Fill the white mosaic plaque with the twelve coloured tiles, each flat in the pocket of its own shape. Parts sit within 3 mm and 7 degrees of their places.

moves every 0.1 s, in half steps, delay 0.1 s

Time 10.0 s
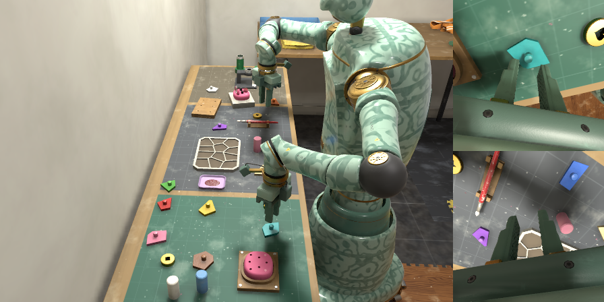C533 R538681594501600501568500426025e543630666 L531700467500600500556500583026e577625416

R565590427498450500500
R556588442498452499500
R539570464500464500500 L500502502
R521548483500478500500
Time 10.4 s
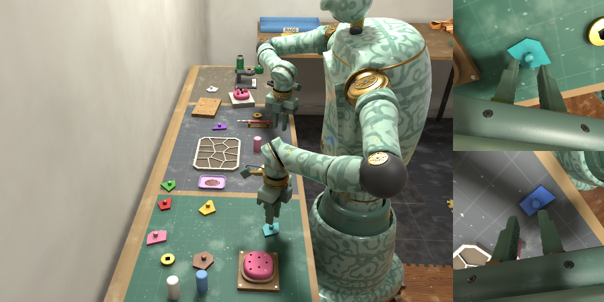C533 R549697582501600501588500452025e538646653 L531701467500600500556500583026e577625416

R507528494
R501514498498496500500
hold
hold
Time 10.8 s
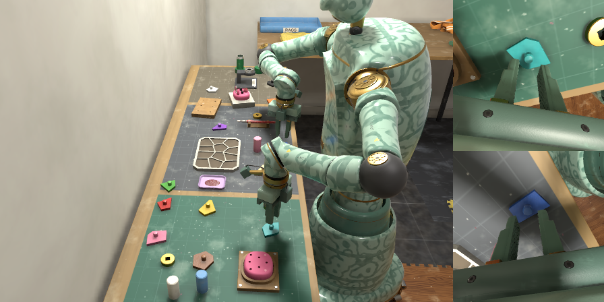C533 R550701581501600500590500456025e539649652 L531701467500600500556500583026e577625416

R500502500500500500500
hold
R500506500 L500504500
R500518502 L500518500
R501530504 L500532500
R500536502 L500538500
R500536502 L500536500
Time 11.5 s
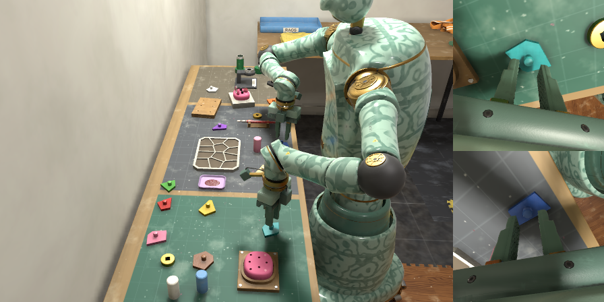C533 R550704581501600500590500456025e541653653 L531704467500600500556500583026e576627416

R500528500e506516501 L500528500
R500518502 L500518500
hold
R500502500
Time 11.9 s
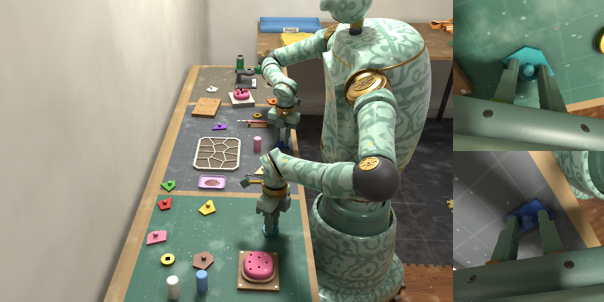C533 R550709582501600500590500456025e543656654 L531709467500600500556500583026e575629416

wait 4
R500504500
hold
hold
R500504500
hold
hold
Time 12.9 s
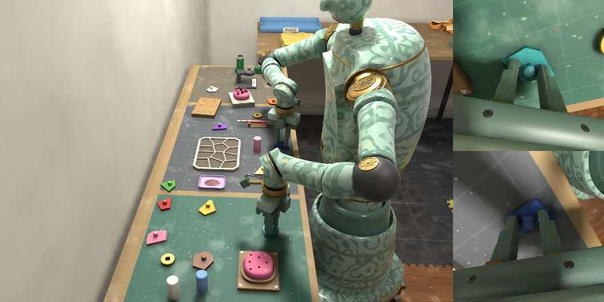C533 R550709581501600500590500456025e543656653 L531709467500600500556500583026e575629416

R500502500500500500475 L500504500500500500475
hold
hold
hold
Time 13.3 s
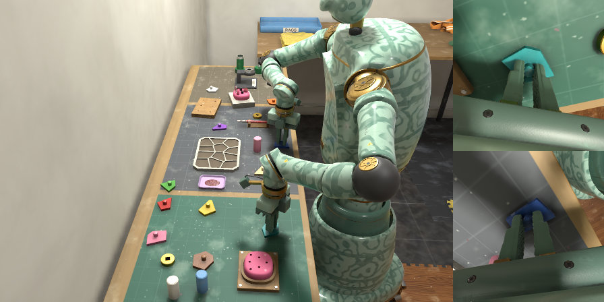C533 R550709581501600500590500456013e543656653 L530709467500600500556500583013e575629416

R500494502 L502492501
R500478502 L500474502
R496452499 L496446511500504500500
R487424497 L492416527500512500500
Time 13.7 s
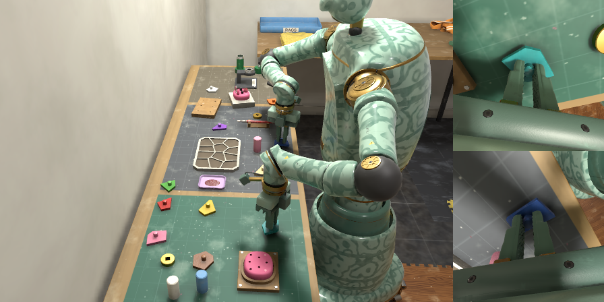C533 R550704581500600500590500456013e540652653 L530703468500600500557500582014e576627416

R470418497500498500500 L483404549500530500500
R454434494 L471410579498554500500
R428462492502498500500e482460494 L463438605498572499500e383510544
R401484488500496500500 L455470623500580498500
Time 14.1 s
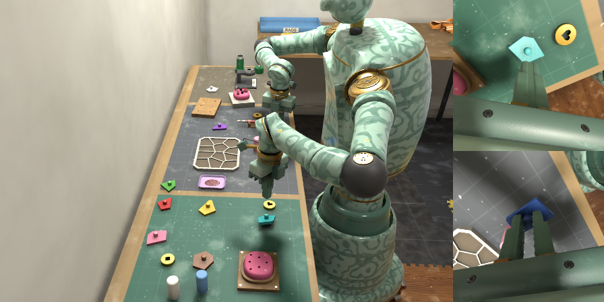C533 R540690580500600501590500457013e535640652 L525685483500600500581500559000e562628421

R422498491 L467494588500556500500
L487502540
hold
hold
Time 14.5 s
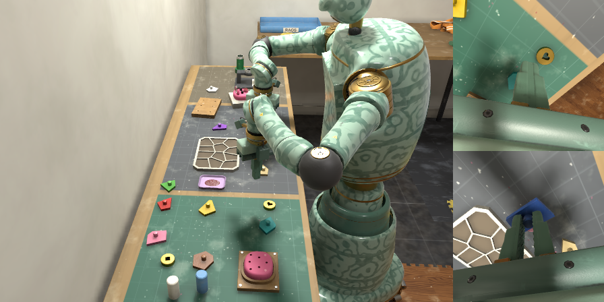C533 R530689579500600500591500459012e534640651 L520684494500600500593500537000e549630428

hold
R498502500 L500504500500500500525
R485500497 L503504495
R468500495 L506508488500502500500
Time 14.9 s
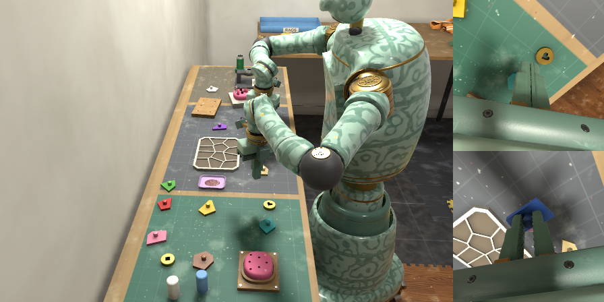C533 R529689579500600500591500458012e534640651 L521684494500600500593500537026e550630428

R439502494 L508512480500508500500
R413502489 L510516473500518500500
R392500488500498500500e482498465 L514522464500540500500
R378500487500496502500 L517528457500564500500
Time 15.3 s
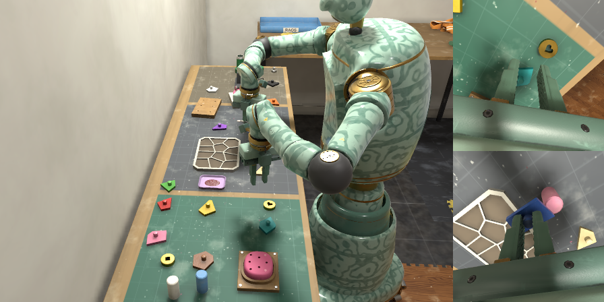C533 R512689577501600500591499459012e532641646 L522687488500600500597500523025e556631424

R372508487500496502500 L519532450500576500500
R373516484500496502500 L522536446498580500500
R392530486499496502500 L521536448498582500500
R409542490499496504500 L518534455500582500500
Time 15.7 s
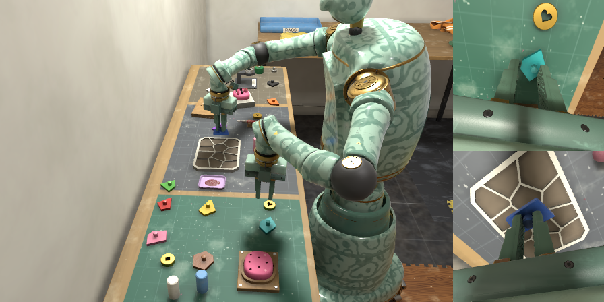C533 R487692574502600500592498462012e527643633 L527694478500600500594500467025e567630419

R443544495501496504500 L515530466500582500500
R473536498 L511526475498578500500
R490524500 L509520484498562500500
L504514491500542500500
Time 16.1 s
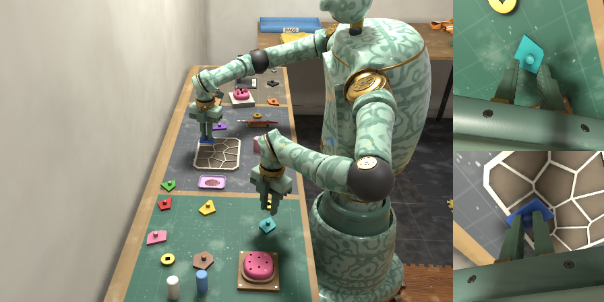C533 R479699573501600501593500463012e527646627 L529699472500600500564500424025e573629417

L501510496500522500500
R500502500 L501506498500510500500
hold
hold
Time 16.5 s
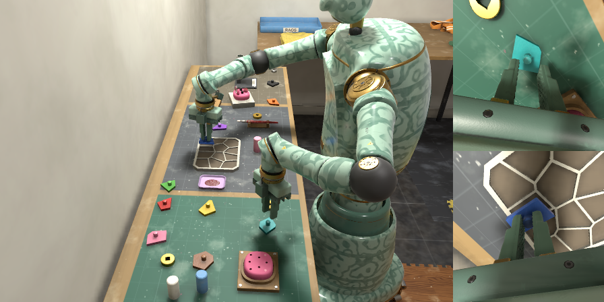C533 R479700573500600501593500463012e527646627 L529700471500600500556500417025e574629417

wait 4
L502502500
hold
hold
hold
R499514496500498500500 L498518499
R499526494 L496536499
R499532496500498500500 L496544499
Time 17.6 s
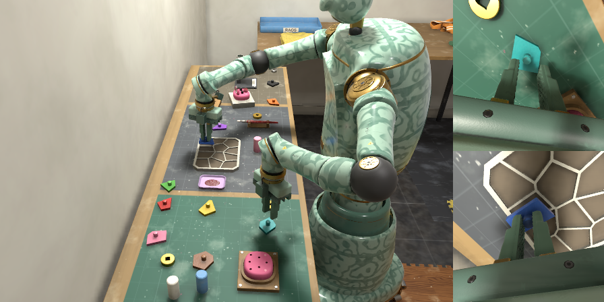C533 R479701573501600501593500464012e527648625 L529702471500600500556500417025e573630417

R500530498 L498540499
R500526500 L500530500
R500520500 L500518500
R500512500
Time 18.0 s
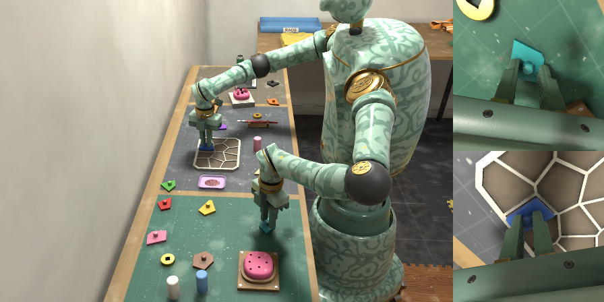C533 R478707572500600501594500465012e528650624 L528709471500600500556500417025e572632418

R500508500
hold
hold
hold
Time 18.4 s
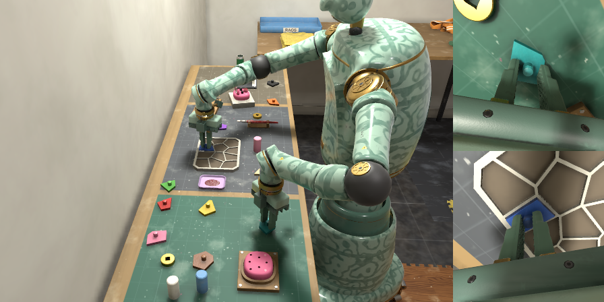C533 R478707572500600500594500465013e528650624 L528709471500600500556500417025e572632418

R500502500
hold
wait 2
R500502500500500500512 L502504500500500500475
hold
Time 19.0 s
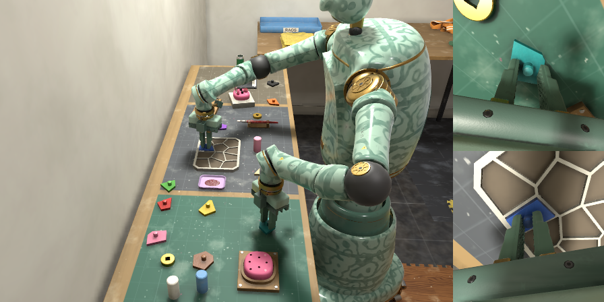C533 R478707572500600501594500465017e528650624 L528709471500600500556500417013e572632418

hold
hold
R500496502 L500500500
R503482503 L502490501
R511462512 L501474504500498500500
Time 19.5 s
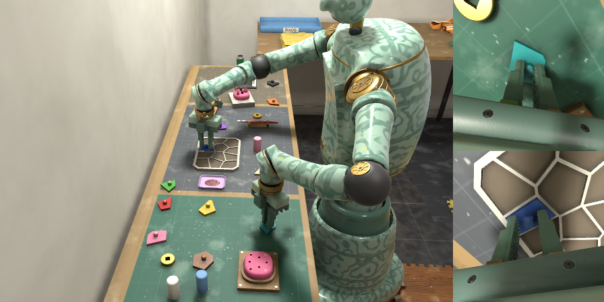C533 R478707572501600501594500465024e528650625 L528709471500600500556500417013e572632418

R526440531 L498454511500494500500
R542434558 L493440522500482500500
R561448586500502500500 L486430544500464500500
R576472606 L478436565500446500500
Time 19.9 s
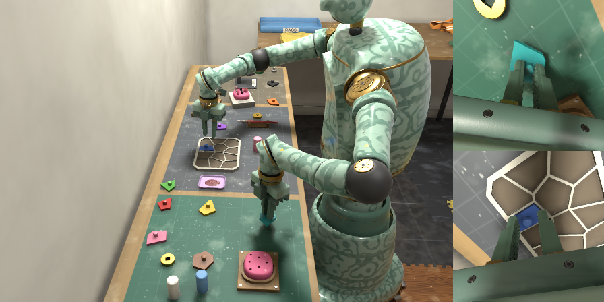C533 R485694581500600500594500465024e531644641 L527698474500600500563500423013e569631418

R584490614500502498500 L470454581500428500500
R584500614500504498500 L466474592502418500500
R584504612 L465490596502414500500
R584504616501504498500 L464498601502410500500
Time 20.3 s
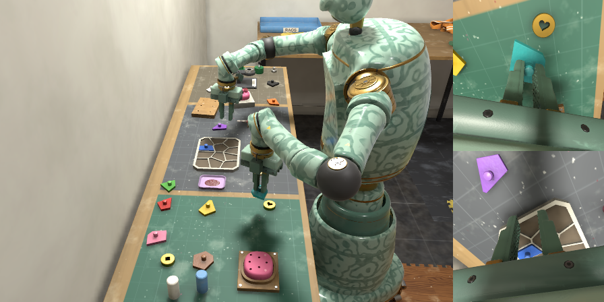C533 R501692604499600500593501462024e546642666 L521689491500600500593500464013e550635428

R584504614 L464502601500410502500
R584504614 L466502600500410502500
R586504613500504498500 L465502598502412501500
R586504613 L465502598502412500500
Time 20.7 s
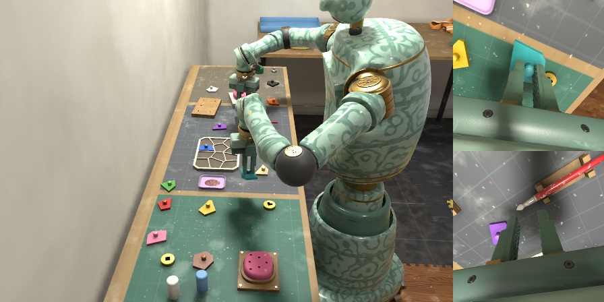C533 R518692627499600500592501461024e570636684 L513689513500600499596500528013e532635446

R584504614501504498500 L465502598502412500500
R584506612 L463506599502412501500
R584506612 L465518596502410501500
R580512607500504500500 L469530587502414501500
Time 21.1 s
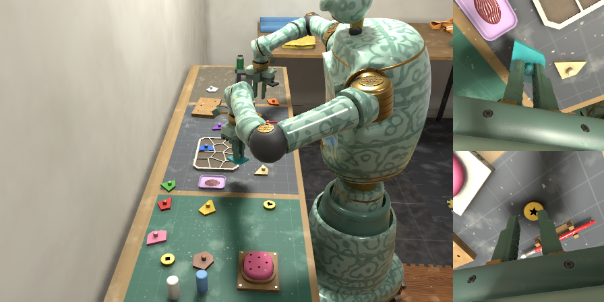C533 R536692651500600500591500458024e597622691 L506690533500600499561501579013e520632466

R572524598 L475540567502422501500
R559534579 L482542545502436501500
R538538549 L489538523502454501500
R518530523 L496528509502474501500
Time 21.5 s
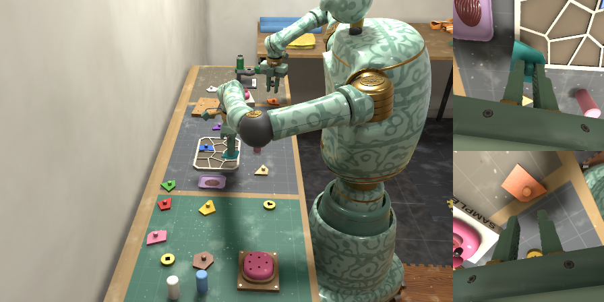C533 R549697669500600500590500457024e612612690 L501697546500600499514501599013e517634477

R506520509 L500516502502488500500
L500508500
R502504500500502500500
hold
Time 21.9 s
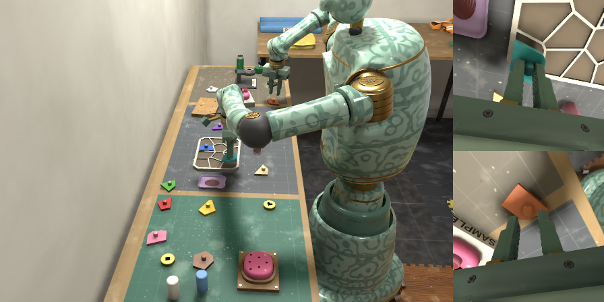C533 R551700671500600500590500457024e612612690 L501700547500600500506500600013e517635477

hold
R498518499 L500512498
R498534499 L500522498
R498540499 L500530500
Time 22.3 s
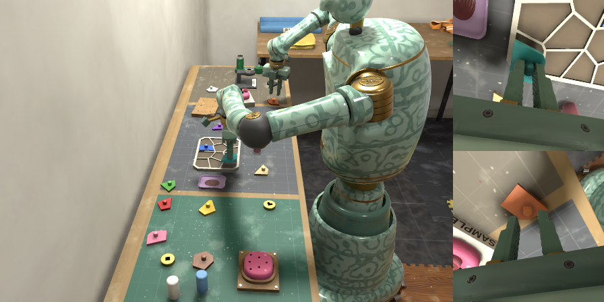C533 R550702671500600500590500456024e610614690 L501701547500600500506500600013e518637477

R498536500 L500528500
R500528500 L500524500
R500518500 L500518500
L500512500
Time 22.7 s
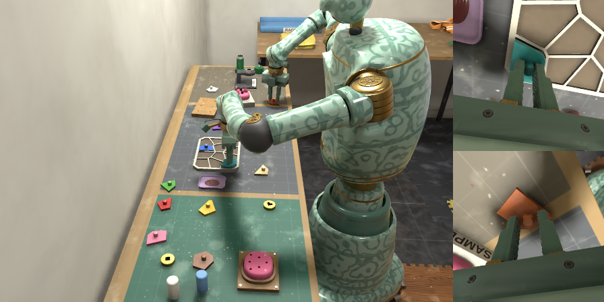C533 R550709671500600500590500456024e607616691 L500707547500600500506500600013e518640478

L500508500
hold
hold
L500502500
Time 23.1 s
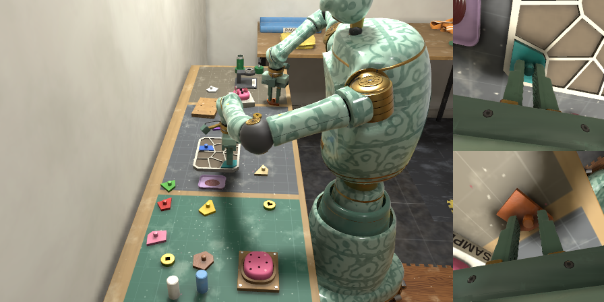C533 R550709671500600500590500456024e607616691 L500707547500600500506500600013e518640478

hold
hold
hold
R501502498500500500475 L500502500500500500512
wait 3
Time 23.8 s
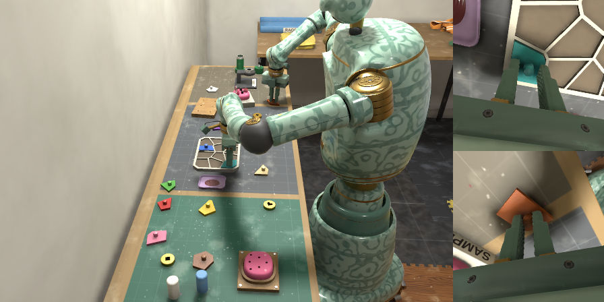C533 R550709671500600500590500456012e607616691 L500707547500600500506500600025e518640478

R500496500 L501496498
R500482498 L501480496
R496458491 L498460484
R486432476500496500500 L494438456500502500500
R471420455500492500500 L489432425500506500500
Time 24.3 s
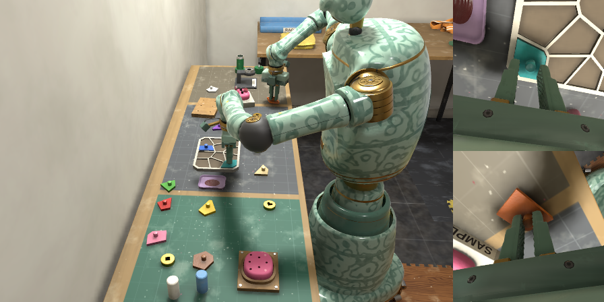C533 R549703670500600500590500456012e609614690 L500701545500600500506500600025e518634473

R454428425501484498500 L485450393500514500500
R438450401501476498500 L480474371500522500500
R430478391500466500500 L478494361500526498500
R426494386498460500500 L480500359498530499500
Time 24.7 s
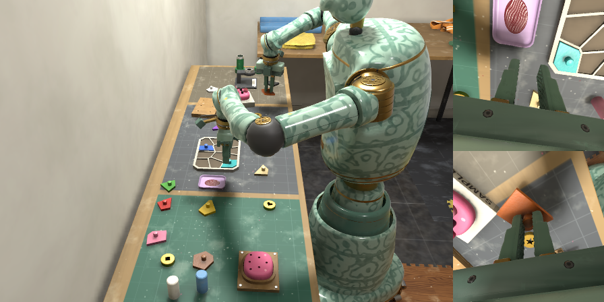C533 R539689653501600501595500469012e595624691 L496692522500600501517500598025e526630452

R426502384500458500500e366578470 L480502359498532500500
R426502384500458502500 L480502361498532500500
R424502384500458502500 L480504359498530500500
R426502386498458500500 L478502361498530500500
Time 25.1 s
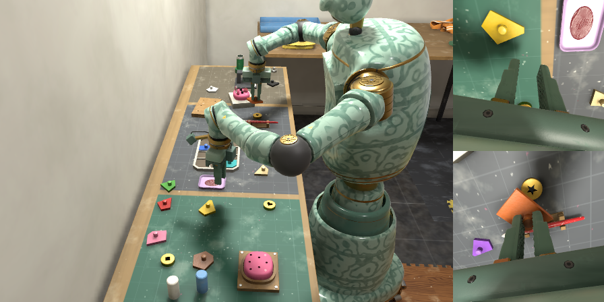C533 R523689629501600501600499499012e567639682 L492692493500600500539500592025e540630435

R426502386498458500500 L478504363498532500500
R426502384500456502500 L480504359500532500500
R426502384500458502500 L480506359500532500500
R428502385499458502500 L479510367498530500500
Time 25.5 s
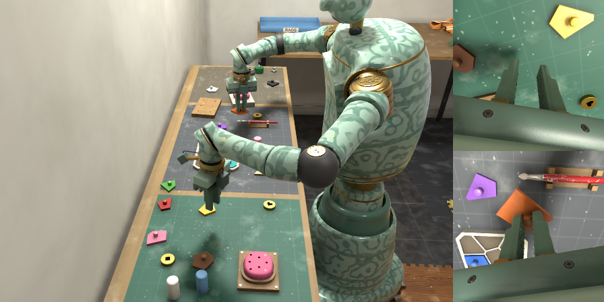C533 R508689605501600501595499530012e544645662 L487692463500600501558499581025e551630427

R429502387499458502500 L483524381498528500500
R426504386498458500500e435508380 L486536403498524500500
R426508386500458500500e448510373 L490538441498518500500
R430520391499458502500 L496532472498510500500
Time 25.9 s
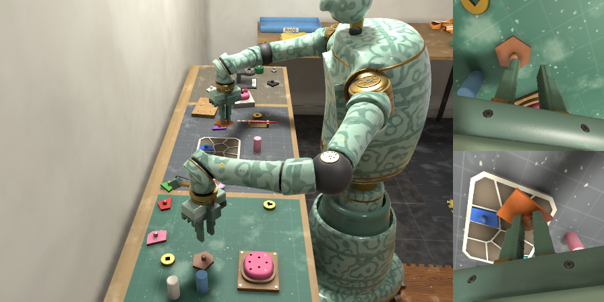C533 R492689581501600501582499557012e530648637 L484697440500600500572500569025e554632425

R439536407499464502500 L498520492
R453548429499472502500 L500508498499502502500
R472548457499482502500
R486538483499490502500 L500502502
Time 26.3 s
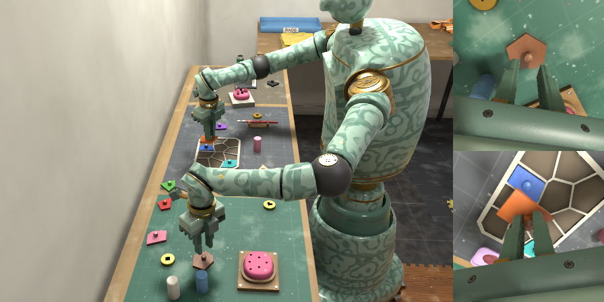C533 R481696563501600501566499575012e528651616 L484700438500600500575501566025e554633425

R493522497499496502500
R498512500
hold
hold
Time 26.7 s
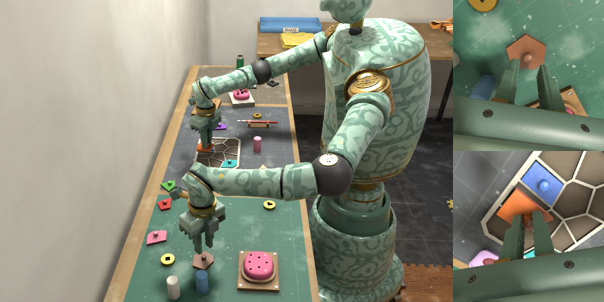C533 R480700562500600500563500577012e528653615 L484700438499600500575501566025e554633425

hold
R500514502 L500518500
R500524500 L500534498
R500530500 L500542498
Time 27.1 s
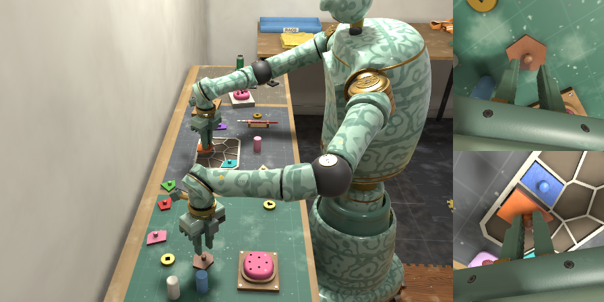C533 R480702562500600500563500577012e529654615 L484704438500600500575501566025e553634426

R500528500 L498538500
R500524500 L500528500
R500518500 L500516500500500500500
R500512500 L500508500
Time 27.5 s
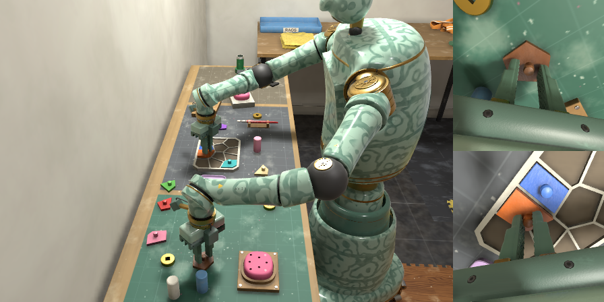C533 R480707562500600500563500577012e530656614 L483709438500600500575501566025e552636427

R500508500
hold
R500504500 L502502500
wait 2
R500504500500500500512 L500502500500500500475
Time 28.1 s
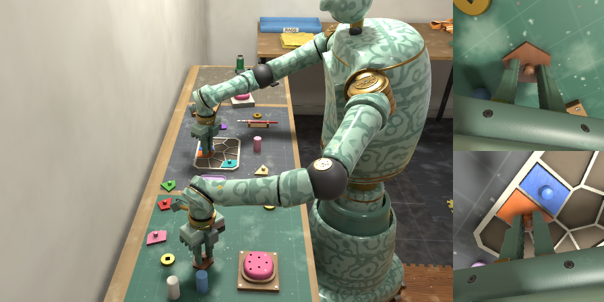C533 R480707562500600500563500577012e530656614 L483710438500600500575501566025e552637427

hold
hold
hold
R500500500 L500498500
R503486503 L500484502
